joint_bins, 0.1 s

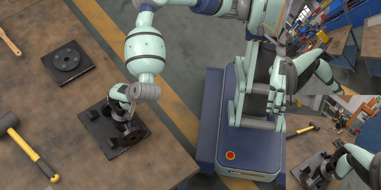R joints -36 132 26 83 98 -102 132, 498 -532 1005, 2 -1 -100, -50 -87 0, 29, tips 12 23 124, 25 66 125, 6 67 125, -10 44 55. L joints 124 8 -80 97 87 -100 88, 448 -75 1137, 0 0 -100, -100 0 0, 96, tips 15 12 123, 21 -106 124, 4 -106 125, -13 -107 122. Torso joints 284. Camera 1163 -287 2290, -49 -12 -86, -18 98 -4

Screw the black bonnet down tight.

127 129 128 125 130 126 131 36 129 128 128 128 128 128 128 128 128 128 128 128 128 128 128 128 128 128 128 255 128 128 128 128 128 128 128 128 128 128 128 128 128
